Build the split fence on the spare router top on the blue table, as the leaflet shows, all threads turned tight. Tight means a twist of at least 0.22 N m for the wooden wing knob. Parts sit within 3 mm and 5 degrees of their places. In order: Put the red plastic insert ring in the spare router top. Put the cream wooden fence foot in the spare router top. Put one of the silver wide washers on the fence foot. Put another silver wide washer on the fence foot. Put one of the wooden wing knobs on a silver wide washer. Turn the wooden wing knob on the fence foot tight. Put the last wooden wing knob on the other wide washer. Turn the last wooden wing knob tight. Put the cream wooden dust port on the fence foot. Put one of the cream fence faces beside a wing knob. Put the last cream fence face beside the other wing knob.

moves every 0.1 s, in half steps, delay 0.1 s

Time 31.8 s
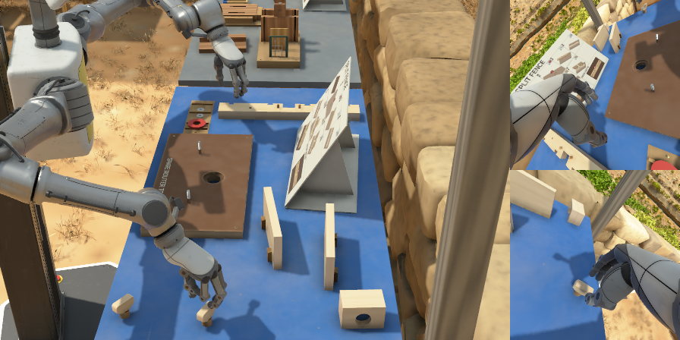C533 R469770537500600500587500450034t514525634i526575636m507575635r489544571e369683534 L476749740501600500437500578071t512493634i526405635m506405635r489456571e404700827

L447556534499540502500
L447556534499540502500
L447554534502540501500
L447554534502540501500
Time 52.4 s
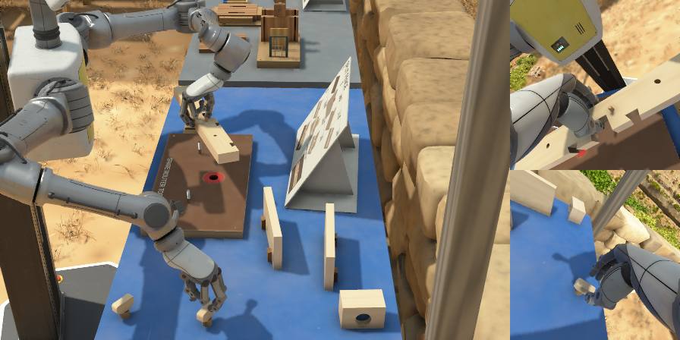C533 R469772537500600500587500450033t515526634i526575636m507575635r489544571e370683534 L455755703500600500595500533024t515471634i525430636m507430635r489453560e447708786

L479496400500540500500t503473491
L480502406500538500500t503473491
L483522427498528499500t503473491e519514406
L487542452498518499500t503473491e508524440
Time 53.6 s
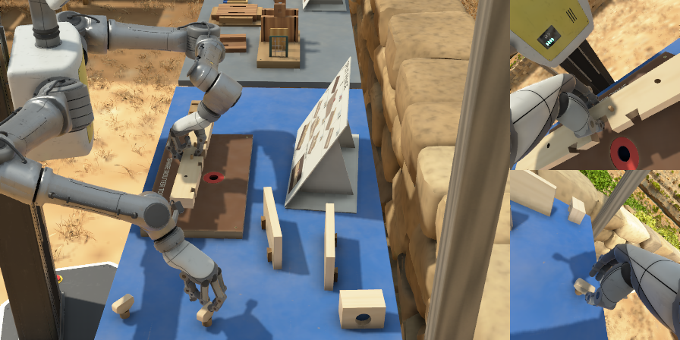C533 R469772537500600500587500450033t515526634i526575636m507575635r489544571e370682534 L450766675500600500600500495024t515471634i526430636m507430635r489453560e457715754

L501500498502498497500t503473491
L501502498503498495500t503473491
L499500497503500495500t503473491
L498498499502500497500t503473491
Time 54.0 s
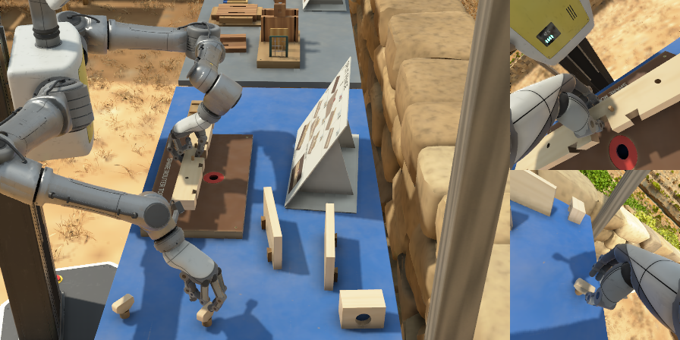C533 R469772537500600500587500450033t515526634i526575636m507575635r489544571e370682534 L451767674501600502600499496024t515471634i526430636m507430635r489453560e457715753

Lt503473491
L499502502t503473491
L499506502t503473491
L496506502t503473491
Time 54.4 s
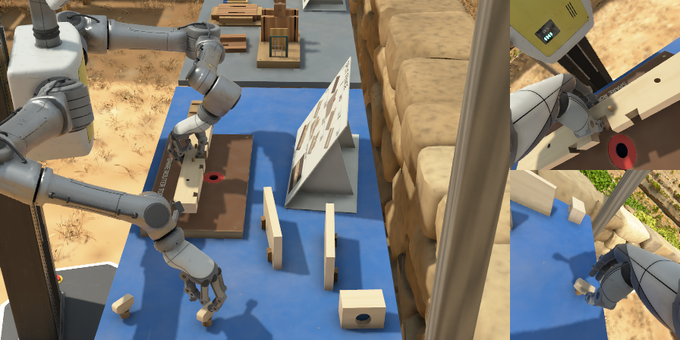C533 R469772537500600500587500450033t515526634i526575636m507575635r489544571e370682534 L451768674503600503600498496024t515471634i526430636m507430635r489453560e457715752

L496506502t503473491
Lt503473491
Lt503473491
Lt503473491
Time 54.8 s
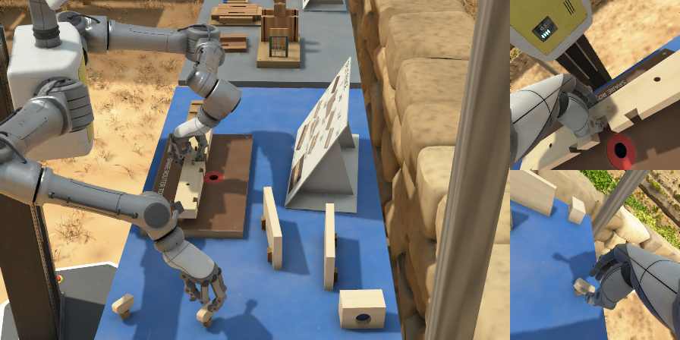C533 R469772537500600500587500450033t515526634i526575636m507575635r489544571e370682534 L451770674503600503600498496024t515471634i526430636m507430635r489453560e457716752

Lt503473491
L499498502t503473491
L499508502496500502500t503473491
L498520503491498503500t503473490
L498522503t503473490
L499524502496500502500t503474491
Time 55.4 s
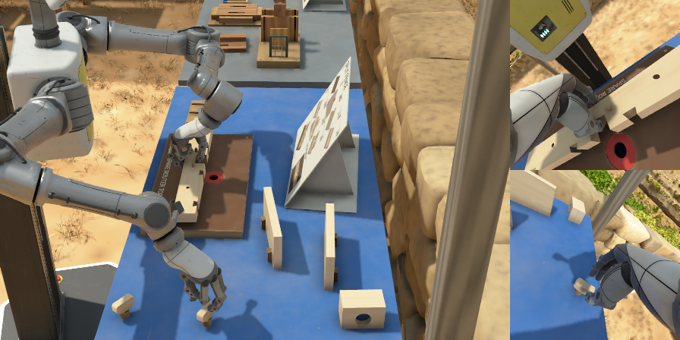C533 R469772537500600500587500450033t515526634i526575636m507575635r489544571e370682534 L451771674501600500600499497024t515470634i526430636m507429635r489453560e456718753

L499522502t503473491
L496516502500500500500t503474491
L495512504t503474491
L494512505t503474491
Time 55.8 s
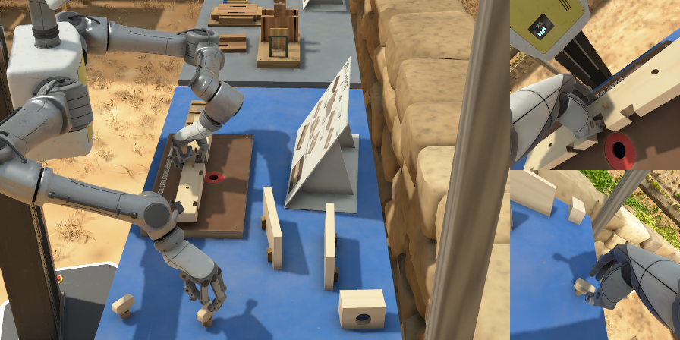C533 R469772537500600500587500450033t515526634i526575636m507575635r489544571e370682534 L451774674501600498600499497024t515470634i526431636m507430635r489453560e456720754

L493512507t503473491
Lt503473492
Lt504472491m500509497
L498510503t504472491
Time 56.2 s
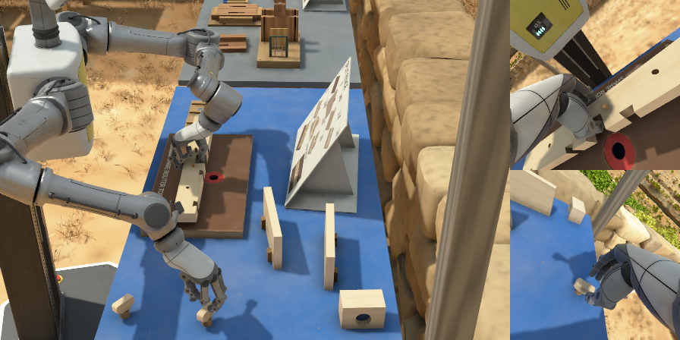C533 R469772537500600500587500450033t515526634i526575636m507575635r489544571e370682534 L451774674501600498600499497024t515472634i526432636m507431635r489453560e456720754

Lt504472491
Lt504472491
Lt504472491
Lt504472491
Lt504472491
L496506502t504472491
Lt504472491
Lt504472491
L495504504t504472491
L493504503t504472491
L493506503t504472491
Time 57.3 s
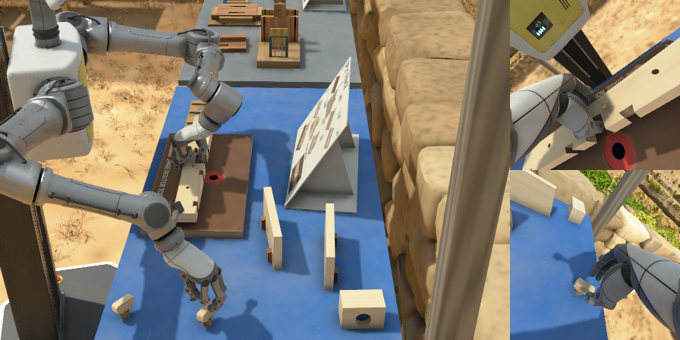C533 R469772537500600500587500450033t515526634i526575636m507575635r489544571e370682534 L451774674501600498600499497024t515472634i526432636m507431635r489453560e456720754

L492506504t504472491
Lt504472491
L495508504t504472491
L496510502
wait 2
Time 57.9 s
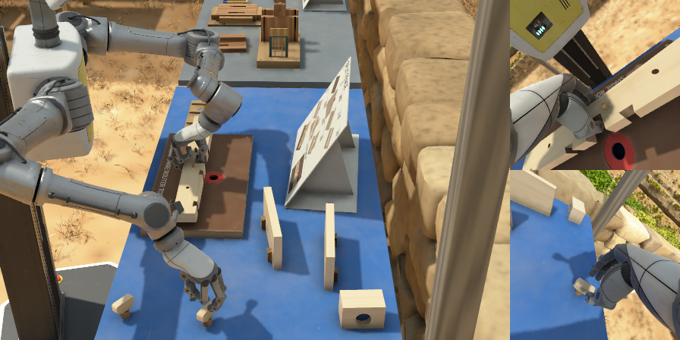C533 R469772537500600500587500450033t515526634i526575636m507575635r489544571e370682534 L451774674501600498600499497024t515472634i526432636m507431635r489453560e456721754

hold
L496506502
L495504504
hold
L493506503
hold
L492504504
hold
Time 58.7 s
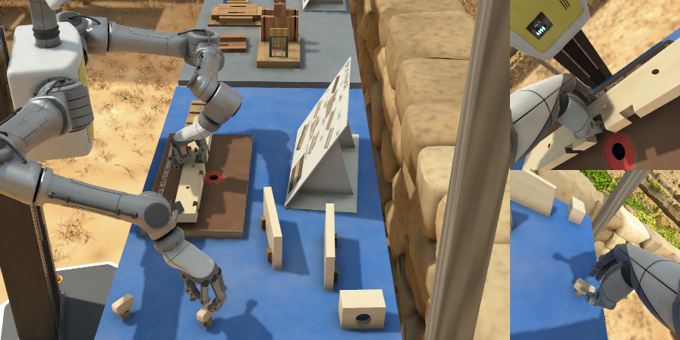C533 R469772537500600500587500450033t515526634i526575636m507575635r489544571e370682534 L451774674501600498600499497024t515472634i526432636m507431635r489453560e456721754

L493504503
L496500502
L499500502
hold
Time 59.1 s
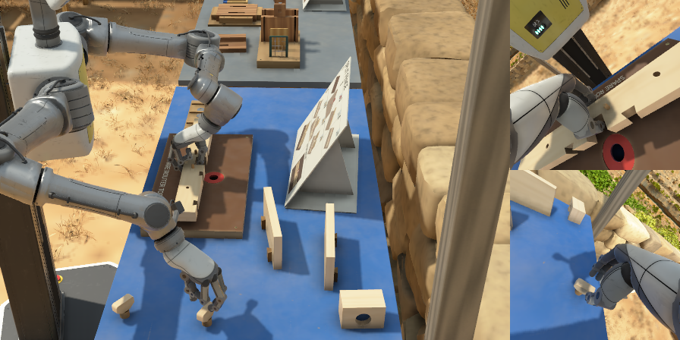C533 R469772537500600500587500450033t515526634i526575636m507575635r489544571e370682534 L450776674500600498600500497024t515472634i526432636m507431635r489453560e456721754

Lt505471491
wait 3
L499494502
hold
hold
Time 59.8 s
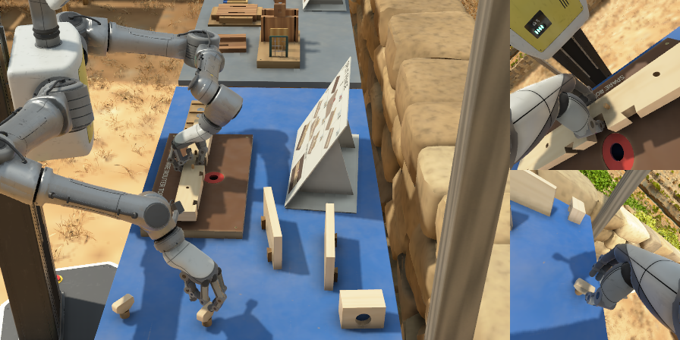C533 R469772537500600500587500450033t515526634i526575636m507575635r489544571e370682534 L451776674500600498600500497024t515471634i526431636m507430635r489453560e456722754

L498496499
hold
L500496500
hold
Li497515495
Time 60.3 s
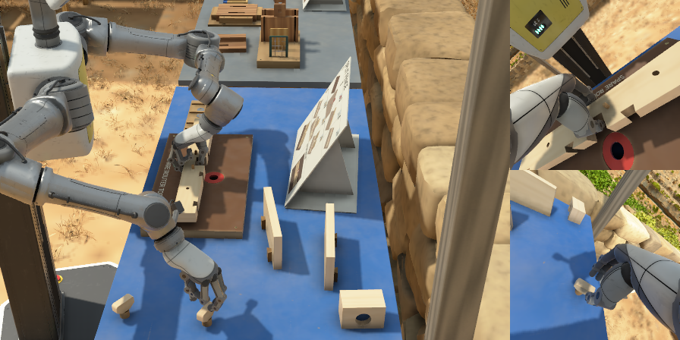C533 R469772537500600500587500450033t515526634i526575636m507575635r489544571e370682534 L451776674500600498600500497024t515470634i526430636m507430635r489453560e456722754

L496496502
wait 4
L499496502
L499498502
hold
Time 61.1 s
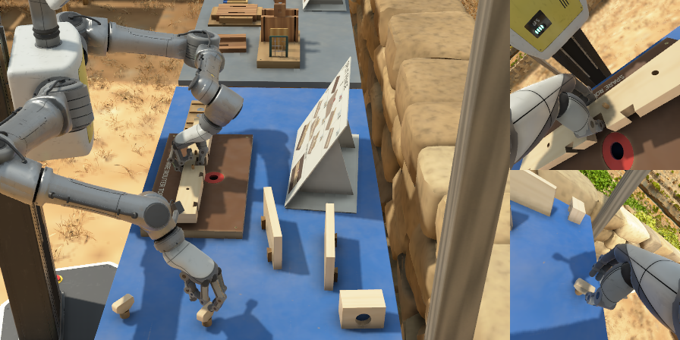C533 R469772537500600500587500450033t515526634i526575636m507575635r489544571e370682534 L451776674500600498600499497024t515470634i525430636m507430635r489453560e456722754

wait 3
L497494501
L496494502
hold
L496496502
hold
L493494503
hold
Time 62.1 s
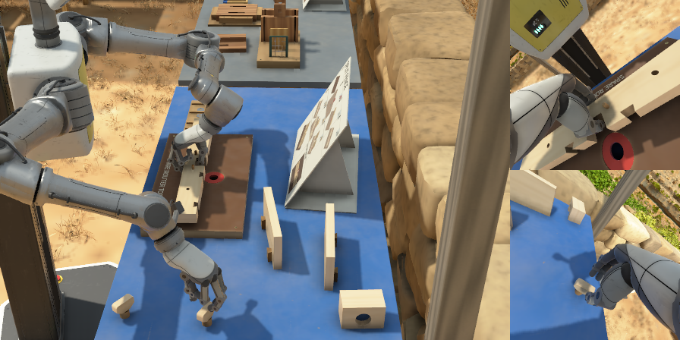C533 R469772537500600500587500450033t515526634i526575636m507575635r489544571e370682534 L451776674500600498600499497024t515471634i525430636m507430635r489453560e456722754

L496496502
L499498502
hold
L499496502
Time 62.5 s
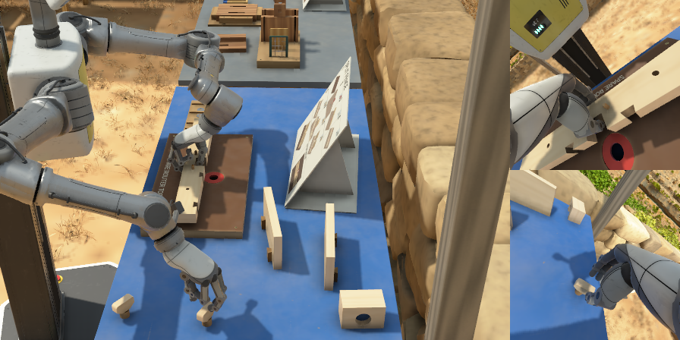C533 R469772537500600500587500450033t515526634i526575636m507575635r489544571e370682534 L451776674500600498600500497024t515471634i525431636m507430635r489453560e456722754

hold
hold
L501494498
L505494496
Le503492492
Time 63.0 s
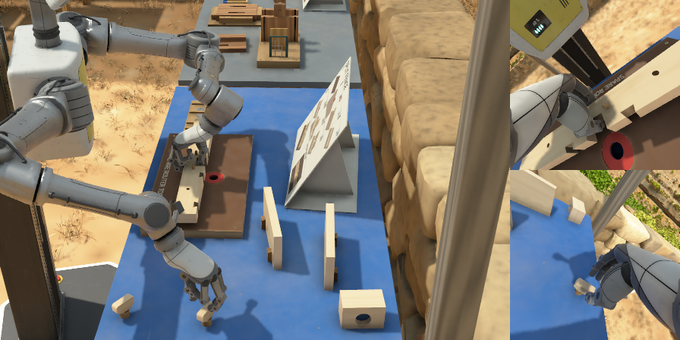C533 R469772537500600500587500450033t515526634i526575636m507575635r489544571e370682534 L451776674500600499600500497024t515470634i525430636m507429635r489453560e456722754

hold
hold
L499494502t504475491m499512496
L496494502
L495496504
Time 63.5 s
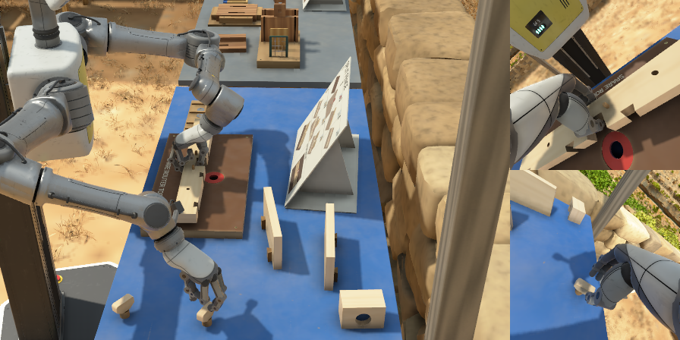C533 R469772537500600500587500450033t515526634i526575636m507575635r489544571e370683534 L451776674500600499600500497024t515469634i525429636m507429636r489453560e456721753

L495496504
L495496504
L495496507
L495496507
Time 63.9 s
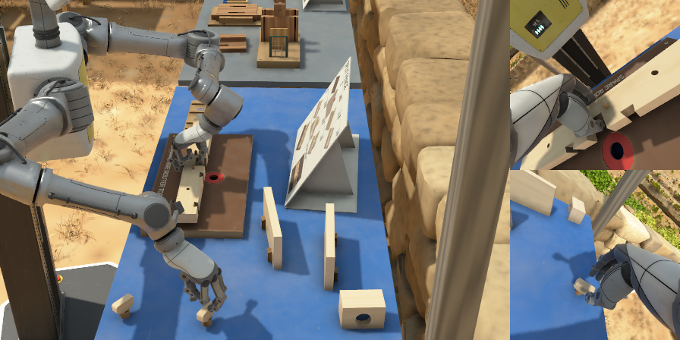C533 R469772537500600500587500450033t515526634i526575636m507575635r489544571e370683534 L451776674501600498600499497024t515470634i525430636m507430635r489453560e456721754

L498496503t504473490i499515495
L500496500
hold
L499496502
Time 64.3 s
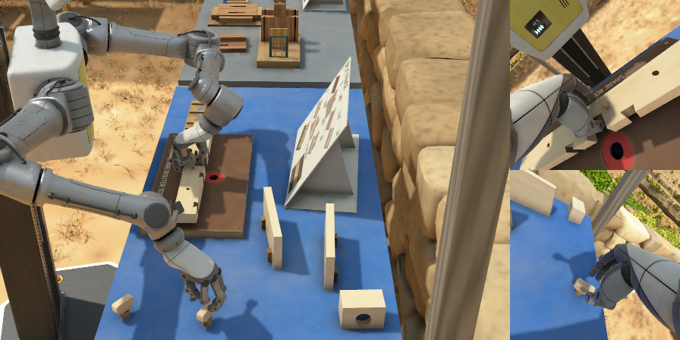C533 R469772537500600500587500450033t515526634i526575636m507575635r489544571e370683534 L451776674500600498600500497024t515470634i526430636m507430635r489453560e456721754

hold
hold
L496494499
L494494498
L494494498
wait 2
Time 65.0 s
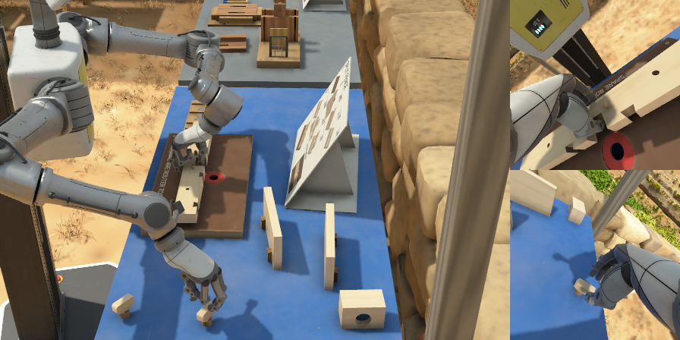C533 R469772537500600500587500450033t515526634i526575636m507575635r489544571e370683534 L451776674500600499600499497024t515471634i526430636m507430635r489453560e456721754

L499496502
hold
L501496503
L502494504
hold
L503496507
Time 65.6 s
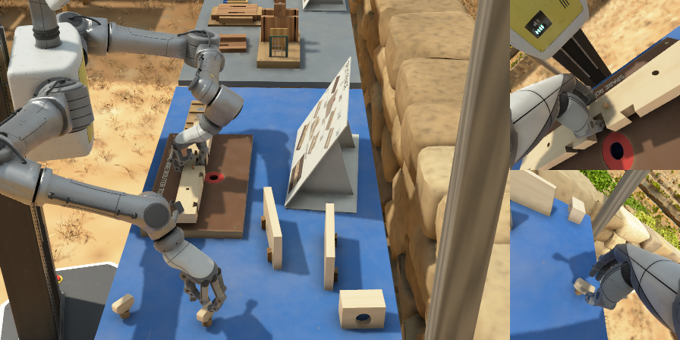C533 R469772537500600500587500450033t515526634i526575636m507575635r489544571e370683534 L451776674500600498600500497024t515470634i526430636m507429636r489453560e456721754

L503496507
L499496504
L497496501
hold
hold
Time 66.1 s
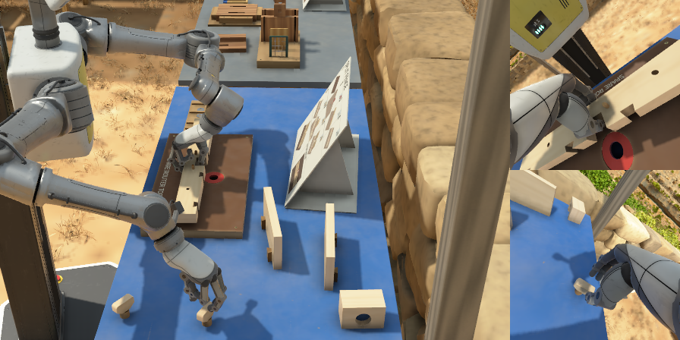C533 R469772537500600500587500450033t515526634i526575636m507575635r489544571e370683534 L451776674500600498600500497024t515470634i526430636m507429636r489453560e456721754

hold
L500496500
L502496497
L502494497
hold
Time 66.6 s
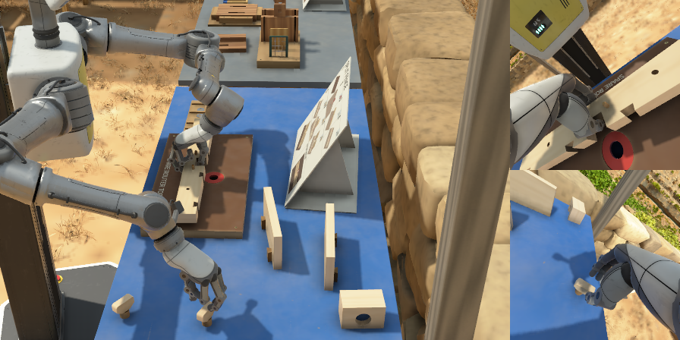C533 R469772537500600500587500450033t515526634i526575636m507575635r489544571e370683534 L451776674500600499600500497024t515469634i527429636m507429636r489453560e456721753

L500496500
L499496502
L498494503
L497494505
L495496504
L494496505
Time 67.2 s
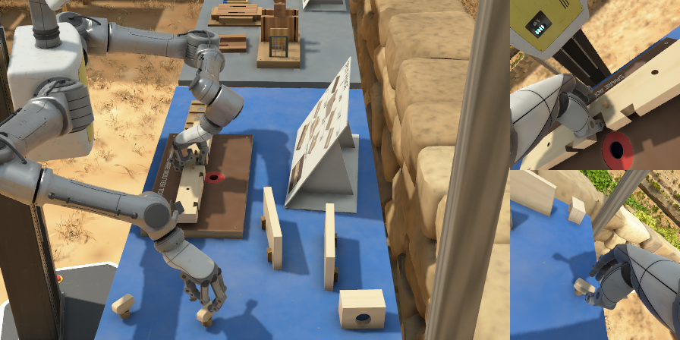C533 R469772537500600500587500450033t515526634i526575636m507575635r489544571e370683534 L451776674500600498600500497024t515469634i527429636m507429636r489453560e456721754

L493496507
hold
L498496503
L502496501
